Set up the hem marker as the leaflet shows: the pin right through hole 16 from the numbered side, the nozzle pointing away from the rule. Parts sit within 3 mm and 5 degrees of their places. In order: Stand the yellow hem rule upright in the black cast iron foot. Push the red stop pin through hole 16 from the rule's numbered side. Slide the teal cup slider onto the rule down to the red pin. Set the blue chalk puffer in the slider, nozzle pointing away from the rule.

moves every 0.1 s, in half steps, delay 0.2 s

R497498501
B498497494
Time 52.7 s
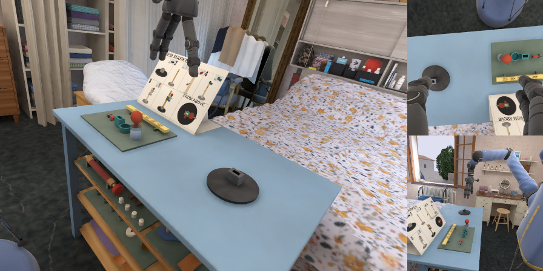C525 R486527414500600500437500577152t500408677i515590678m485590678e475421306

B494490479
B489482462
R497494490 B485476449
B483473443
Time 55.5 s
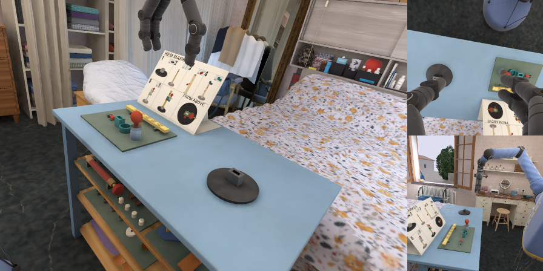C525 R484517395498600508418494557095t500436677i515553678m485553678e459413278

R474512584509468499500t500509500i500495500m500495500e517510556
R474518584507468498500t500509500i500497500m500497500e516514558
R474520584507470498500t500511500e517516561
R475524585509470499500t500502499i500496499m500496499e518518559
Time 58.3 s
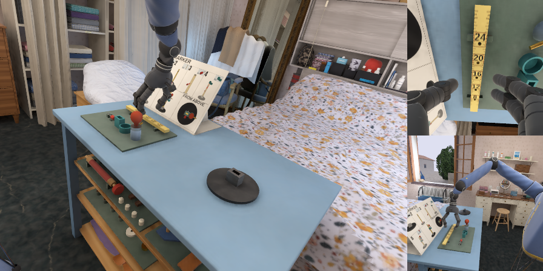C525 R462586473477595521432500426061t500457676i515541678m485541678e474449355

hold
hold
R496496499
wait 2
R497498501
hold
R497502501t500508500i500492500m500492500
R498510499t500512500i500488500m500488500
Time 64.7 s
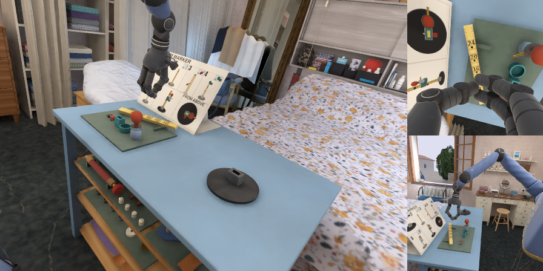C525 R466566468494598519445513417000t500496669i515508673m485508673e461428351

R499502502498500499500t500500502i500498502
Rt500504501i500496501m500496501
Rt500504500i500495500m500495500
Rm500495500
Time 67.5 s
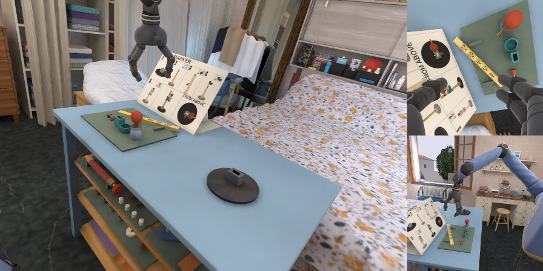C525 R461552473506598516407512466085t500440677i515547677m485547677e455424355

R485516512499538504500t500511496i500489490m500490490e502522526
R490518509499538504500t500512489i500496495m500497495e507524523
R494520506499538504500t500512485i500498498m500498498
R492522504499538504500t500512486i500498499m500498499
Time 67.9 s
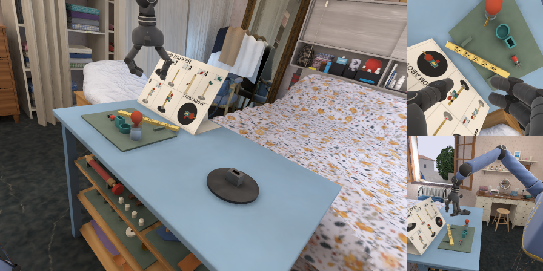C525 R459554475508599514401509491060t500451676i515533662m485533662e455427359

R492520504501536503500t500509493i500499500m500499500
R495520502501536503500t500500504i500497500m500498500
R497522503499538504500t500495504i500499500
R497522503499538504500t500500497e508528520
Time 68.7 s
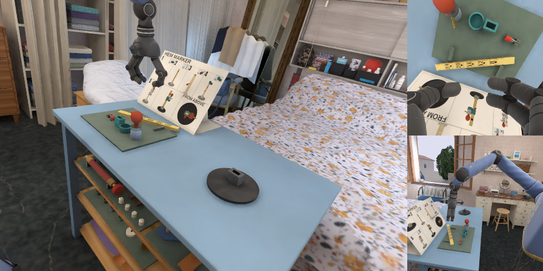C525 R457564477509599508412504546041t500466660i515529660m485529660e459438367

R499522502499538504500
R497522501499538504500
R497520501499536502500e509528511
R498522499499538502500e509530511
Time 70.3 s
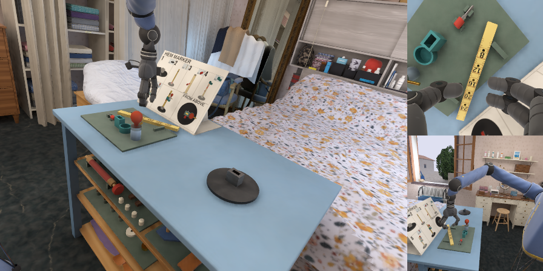C525 R458584477502600500506500600038t500469659i515529660m485529660e471463373

R500524500501520503500
R498528499499512502500
R496522499
hold
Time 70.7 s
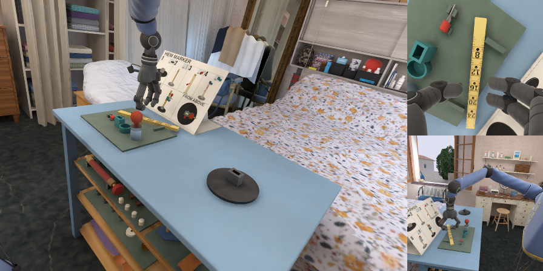C525 R458589477500600500526500597038t500469659i515529660m485529660e473469373

hold
R502516501t500501500i500499500m500499500
R504536501
R504544501t500503499i500497500m500498500e502530513
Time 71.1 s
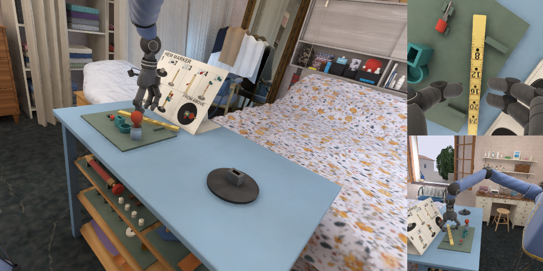C525 R457592477500600500527500596038t500469659i515529660m485529660e474472374

R502540501t500501500i500499500m500499500e500524513
R497528501501500498500t500503499i500498499m500498499
R498518499t500500501i500501500m500500501
R498512499t500499500
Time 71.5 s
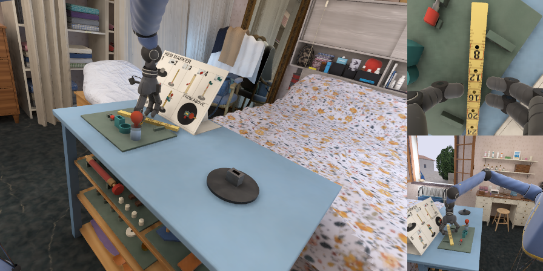C525 R459601477500600499527501596034t500471658i515527660m485528660e474477376

R498510499i500501501m500501501
hold
R498506499t500499501i500501501
Rt500505501i500496501m500496501
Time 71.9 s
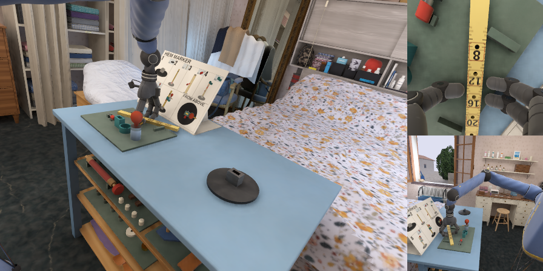C525 R459604477501600500527500596034t500471658i515527659m485527659e475479376

hold
Ri500496501m500496501
Rt500503501i500496501m500496501
Ri500496501m500496501
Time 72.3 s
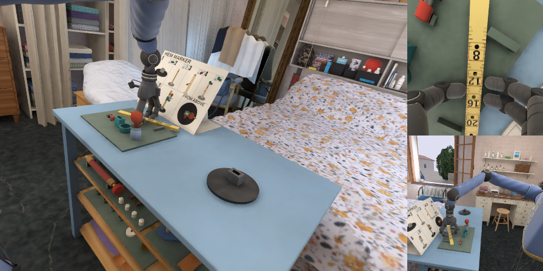C525 R459604477500600500527500596027t500475658i515524659m485524660e475479376

Rt500497500i500496500m500495500
Ri500495500m500495500
Rm500500501
Ri500496501m500501501
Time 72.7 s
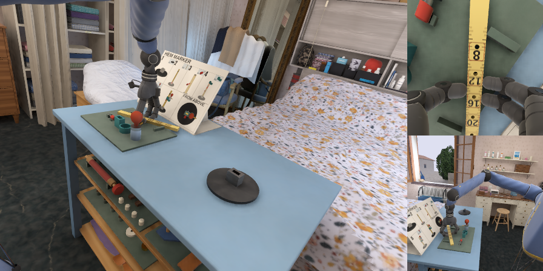C525 R459604477500600500527500596023t500475658i515520659m485520660e475479376

Rt500502501i500501501m500500501
Rt500504500i500499500m500498500
Rt500506499i500498499m500496499
R496500499
R498490499t500506499i500496499m500495499
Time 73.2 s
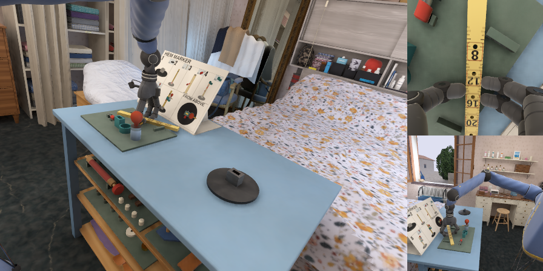C525 R459604477500600500527500596021t500475658i515519659m485519659e475479376

R498476499i500495499
R498460499t500505498m500495498
R496454501
R496456501
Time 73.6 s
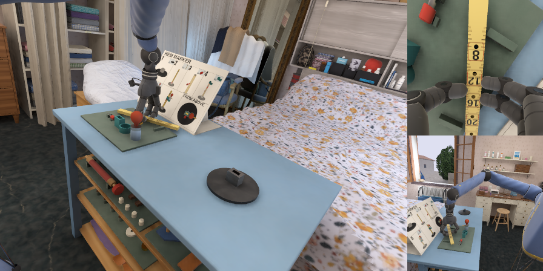C525 R459601477500600500527500596019t500476658i515518660m485519660e475478376

R498468499e493482502
hold
R497496501
hold
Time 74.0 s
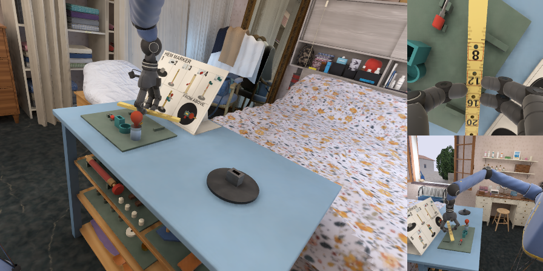C525 R459593477501600500527500596019t500476658i515518660m485518660e474472374

hold
hold
R499478496501496496500
R503454492503494491500
R513432481505490480500
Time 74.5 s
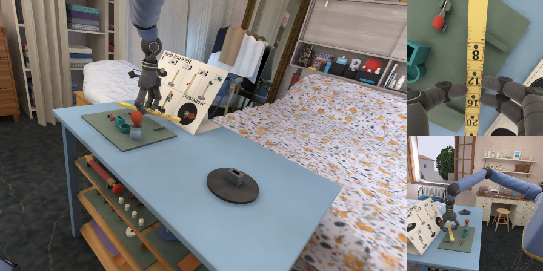C525 R459593477501600500527500596019t500476658i515518660m485518660e473471374

R525418470507486473500e489422463
R535414459508484469500e490414448
R543418449508482469500e496422437
R549426443508482469500e500432430
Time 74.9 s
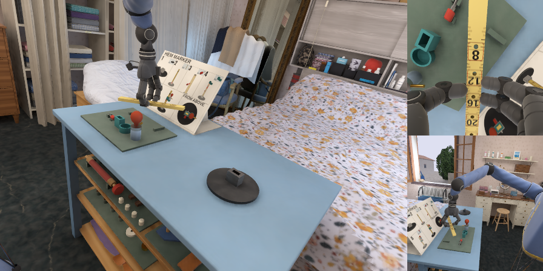C525 R462580473513599504520493598019t500476658i515518660m485518660e472460369

R552430440509484467500e502436427
R555436438509484467500e502444425
R555438436508484469500e504452421
R559444433508484469500e506458415
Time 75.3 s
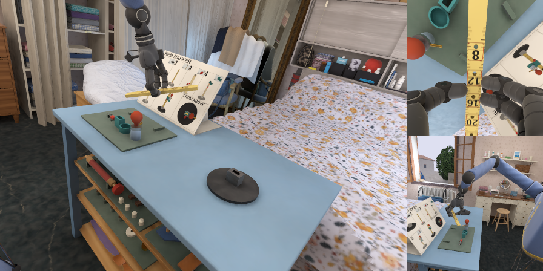C525 R473564462535592515504483598019t500476658i515518660m485518660e472443353

R561446432509482467500e509468412
R563450433507482467500e511474406
R564456431509484467500e514484403
R564458429509484467500e518494396
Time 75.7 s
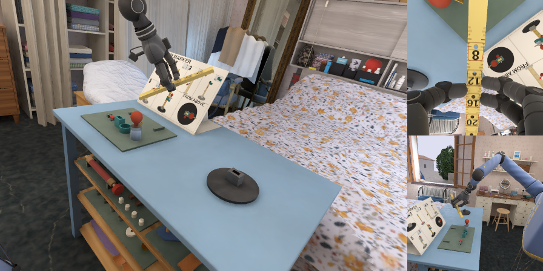C525 R487552447553581527486477596019t500476658i515518660m485518660e473433334

R568462426509484467500e524506386
R568466426509482467500e527520376
R567470428509484467500e530534369
R564478431508486469500e525536371
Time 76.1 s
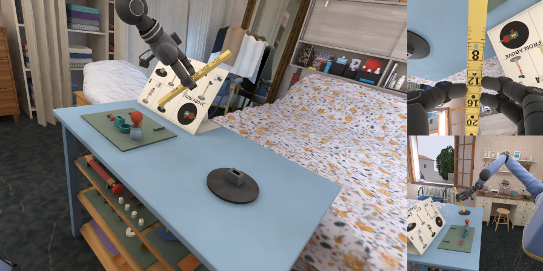C525 R502542432566564539468476592019t500476658i515518660m485518660e476431311

R557484437509486473500e519544369
R553486444508486475500e522564360
R551494443506486477500e523586352
R550498445508486477500e517600351
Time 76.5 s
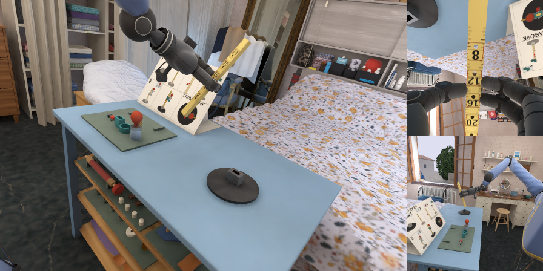C525 R517537417573546551453479586019t500476658i515518660m485518660e480437283

R549502449508486477500
R546508450507488479500
R543512453507488479500e500612382
R540520457507486479500e496610399
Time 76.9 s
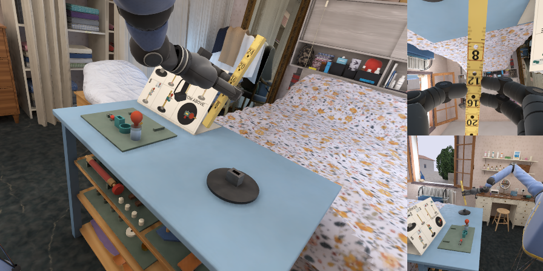C525 R528537406574531559442484580019t500476658i515518660m485518660e483455254

R539530459510486478500e498612419
R536540462510486476500e502608444
R532552467508486475500e507602460
R525564477508484475500e513600486
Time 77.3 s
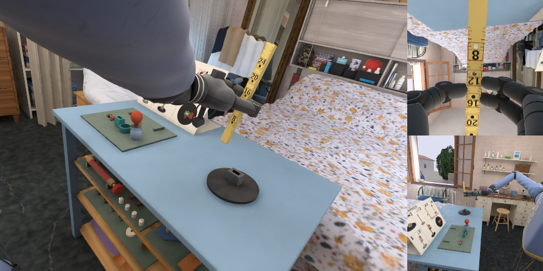C525 R538541396573518566434490575019t500476658i515518660m485518660e483475235

R513564486510486478500e516594495
R504552493507492485500e511586499
R498532499505496491500e506566494
R497512503
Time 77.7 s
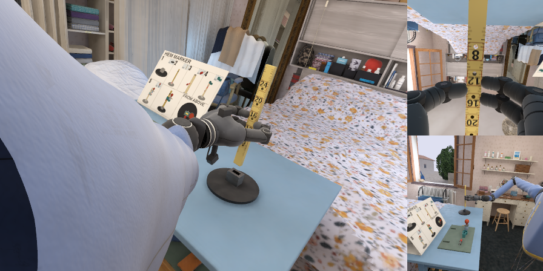C525 R544554390568504573427497568019t500476658i515518660m485518660e485494230

R497500503501498498500
hold
hold
R497498501
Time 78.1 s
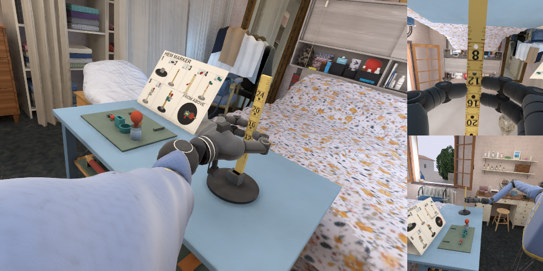C525 R544558390567500575425499567019t500476658i515518660m485518660e485502229

hold
R497498503
hold
R497496503
hold
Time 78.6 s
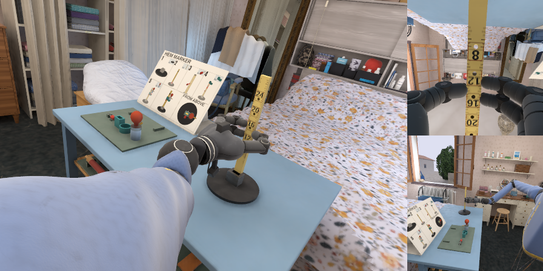C525 R544559390566500575425499566019t500476658i515518660m485518660e486502229

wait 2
R495496502e499508497
R490494505e496520492
R492498504e496522492
R495504502e498522493
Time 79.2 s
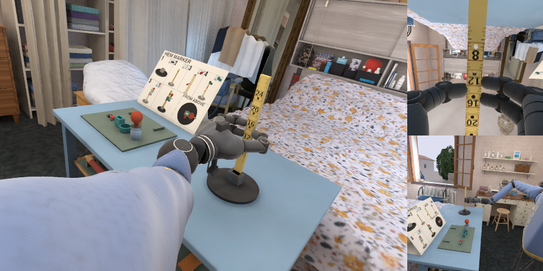C525 R543558390566500575425499566019t500476658i515518660m485518660e486503229

R497510501e496530492
R497508501e496528492
R498508499e494528492
R498508499e496524492
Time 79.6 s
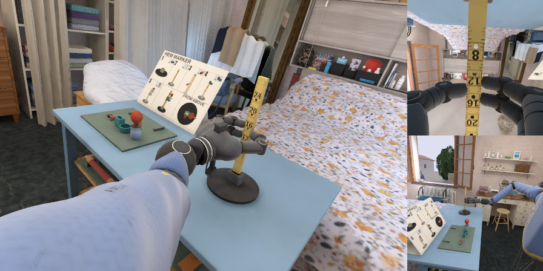C525 R543560391566500575425499566019t500476658i515518660m485518660e485509228

R498506499e496524492
R497510501e498524495
R497508501e499522496
R497508501e496528492
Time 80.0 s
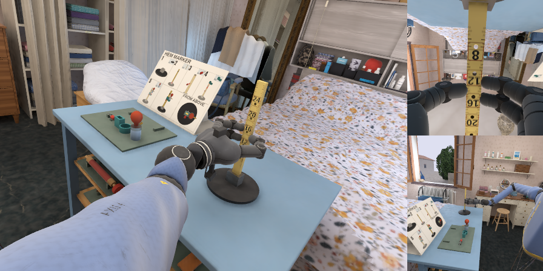C525 R543562391566500575425499566019t500476658i515518660m485518660e484513226

R497506501
R496508501
R497506501
R497508501
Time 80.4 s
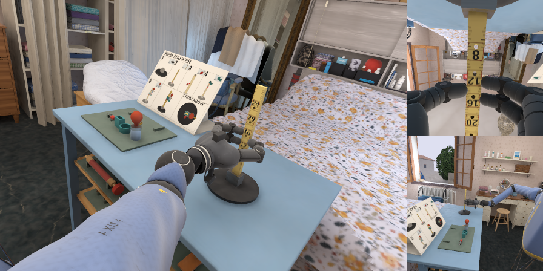C525 R543565391566500575425499566019t500476658i515518660m485518660e484517226

R497508501
R497508501
R497506501
R497504501
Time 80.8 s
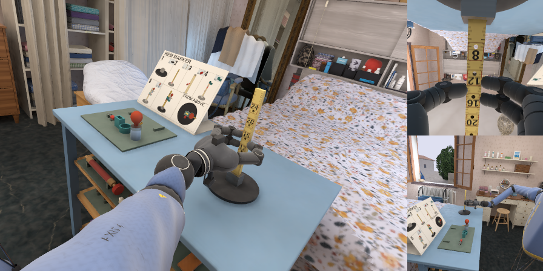C525 R543567391566500575425499566019t500476658i515518660m485518660e484519226

hold
R497500501
hold
hold
R497496501
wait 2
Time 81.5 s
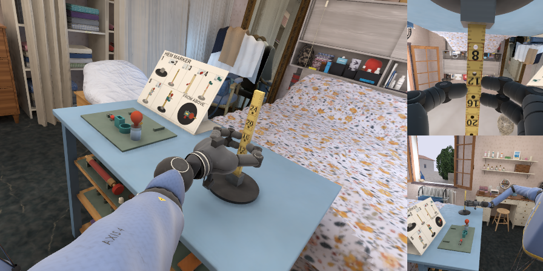C525 R543569391566500575425499566019t500476658i515518660m485518660e484520227

hold
R497498501t500504498i500497498m500497499
Rt500501500i500499500m500499500
Rt500499500i500501500m500501500
Rt500497500i500502500m500502500
Rt500496500i500504500m500504500
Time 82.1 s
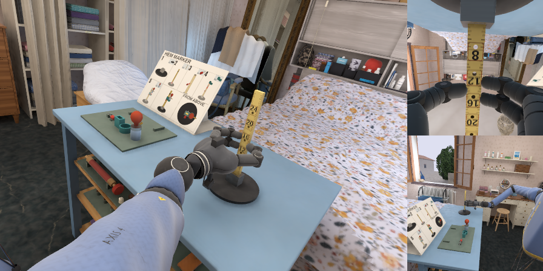C525 R543568391566500575425499566020t500476659i515518660m485519660e484520227

Rt500495500i500507500m500507500
Rt500489502i500515501m500514501
Rt500490503i500515504m500515504
Rt500493503i500511504
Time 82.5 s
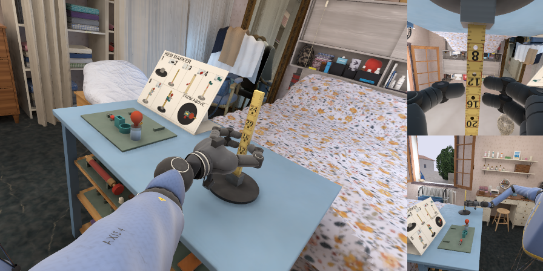C525 R543569391566500575425499566031t500471659i515524660m485524661e485520227

hold
hold
hold
hold
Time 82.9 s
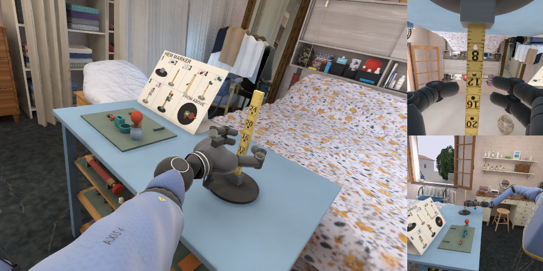C525 R543569391566500575425499566053t500462662i515537664m485537664e485520227

hold
hold
hold
R483492488498500499500t500503498i500496495m500496495
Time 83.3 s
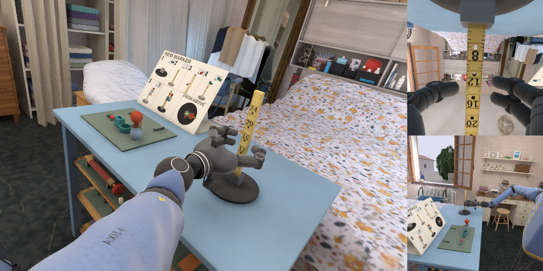C525 R543569391566500575425499566053t500462662i515537665m485537664e484520227

R467484474496498501500t500505497m500495496
R445470471487492500500i500496497m500495497e467470442
R426458477480486497500t500502498i500496499m500496499e457454435
R412454491473480497500i500495500m500495500e455444438
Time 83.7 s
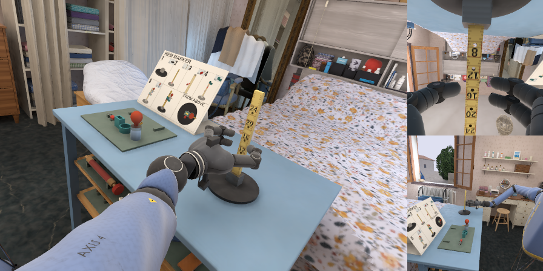C525 R538567387566502575425500566045t500466660i515533660m485533661e482519223

R406456508470478500500t500501500
R407458525470478500500t500502500i500497500m500497500
R407462536468476500500t500503500i500499500m500499500
R409466545468476500500t500504499i500499499m500498499e506426519
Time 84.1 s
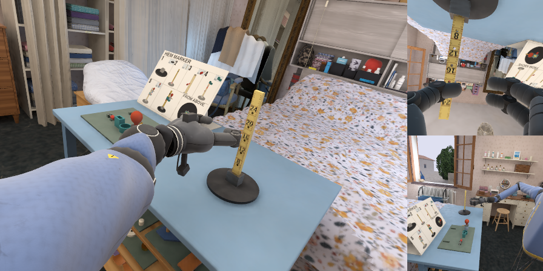C525 R519558387555516582416513553039t500467659i515529660m485529660e474508211

R409468549468478500500t500501500i500499500m500499500e517414537
R411470556466478499500t500502499i500498499m500498499e525404557
R413474557466478501500t500500501i500500501m500499500e527400575
R414476561468478502500t500501500m500501500e528390592
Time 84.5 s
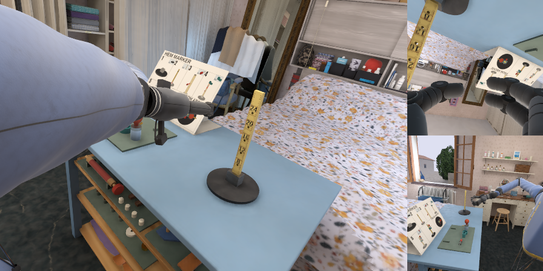C525 R500552396542533585409524535034t500470658i515527660m485527660e476494215

R415480564468478500500e523386605
R415482568466478499500e519384623
R417486571466478499500e514392627
R419490572468478500500e518426627
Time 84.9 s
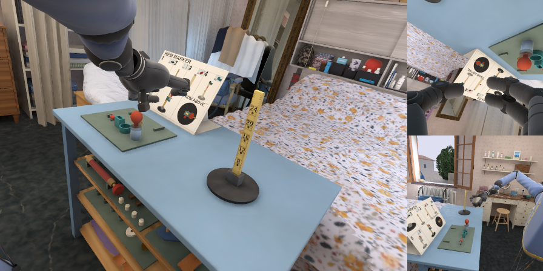C525 R481549409528552581406530513034t500471658i515528660m485527660e482471235

R421494570469478498500e513438629
R423498571471480499500e500432635
R422502573471480499500e490430642
R424506574469478498500e483438642
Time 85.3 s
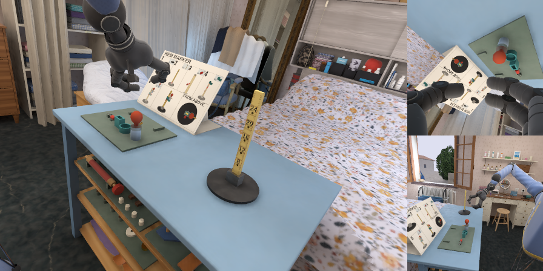C525 R464548424517569570406532490034t500471658i515528660m485528660e485452263

R426514574468478500500e479448647
R430520575471480499500e475460648
R432528576471478499500e471472648
R432538574469478498500e467484652
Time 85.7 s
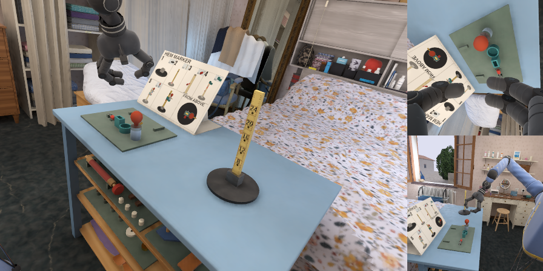C525 R448551439507583555409528469034t500471658i515528660m485528660e481437296

R437546574471478499500e464496650
R445558570471478499500e462510648
R453568564471478499500e461522645
R465578554471480499500e460532636
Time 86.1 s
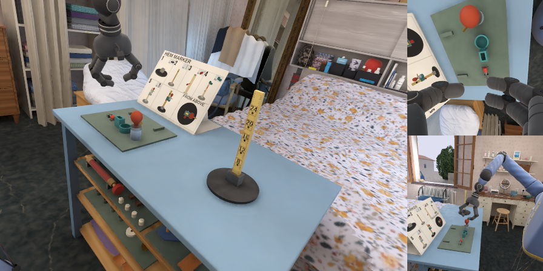C525 R435561455501594535416520449034t500471658i515528660m485528660e474433329

R474586544471480499500e459538627
R482588534473480497500
R492584525476482496500
R497564514484488497500
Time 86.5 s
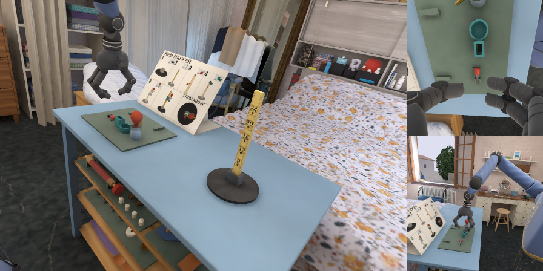C525 R428579465497599513426507433034t500471658i515528660m485528660e464438360

R500544506490494499500
R502520501
hold
hold
